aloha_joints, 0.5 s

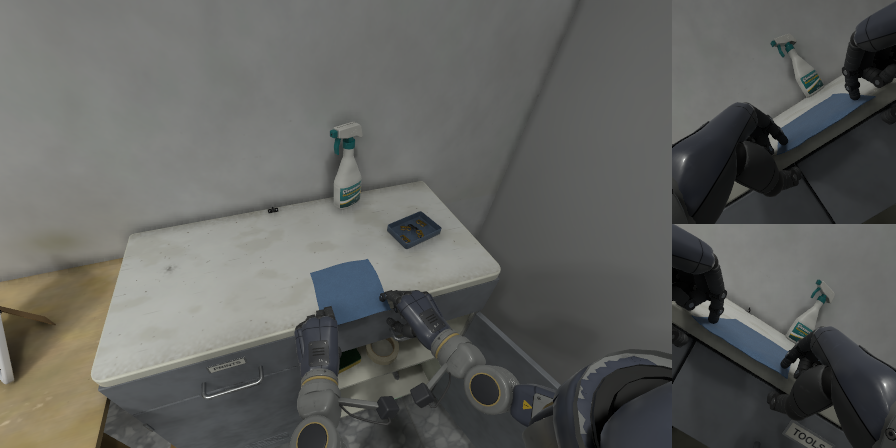R joints 106 62 -142 112 -92 -26 142, 426 -237 -5, 65 21 -73, 73 10 67, 21, tips 15 23 125, 15 73 126, 6 43 74, -10 40 66, -21 39 60. L joints -104 0 43 95 -73 -49 80, 427 -106 -4, 65 -22 -73, -73 11 -68, 20, tips 16 -23 125, 15 -72 126, 6 -43 74, -10 -40 66, -22 -39 60. Torso joints 528. Camera 111 -25 572, 71 -22 -67, -29 -96 0
[-1.814, 0.001, 0.746, 1.653, -1.265, -0.857, 1.398, 0.21, 0.016, -0.023, 0.125, 0.015, -0.072, 0.126, 0.006, -0.043, 0.074, -0.010, -0.040, 0.066, -0.022, -0.039, 0.060, 1.852, 1.080, -2.479, 1.952, -1.602, -0.449, 2.470, 0.21, 0.015, 0.023, 0.125, 0.015, 0.073, 0.126, 0.006, 0.043, 0.074, -0.010, 0.040, 0.066, -0.021, 0.039, 0.060, 0.528]

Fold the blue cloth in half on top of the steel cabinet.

[-1.842, -0.034, 0.717, 1.577, -1.499, -0.881, 1.620, 0.20, 0.015, -0.023, 0.125, 0.016, -0.069, 0.125, 0.006, -0.043, 0.074, -0.010, -0.041, 0.066, -0.020, -0.039, 0.059, 1.809, 1.073, -2.560, 1.864, -1.839, -0.660, 2.664, 0.18, 0.014, 0.023, 0.125, 0.016, 0.067, 0.125, 0.006, 0.043, 0.075, -0.010, 0.040, 0.067, -0.021, 0.039, 0.060, 0.527]
